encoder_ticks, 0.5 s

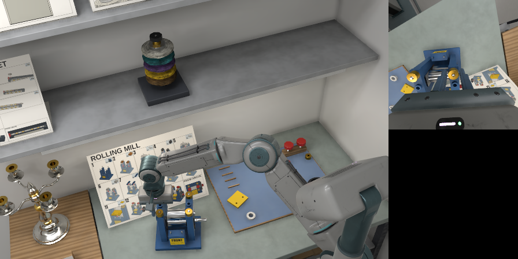R joints -22 50 43 74 -35 69 -94, 490 442 182, 0 0 -100, 33 94 0, 31. Torso joints 580. Base. Camera -442 553 1417, 71 -20 -68, -33 -94 -6
1799,2619,2541,2891,1655,2831,981,31,580,0,0,2048

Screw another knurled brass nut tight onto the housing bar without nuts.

1849,2663,2656,2890,1558,2872,492,2,579,0,0,2048
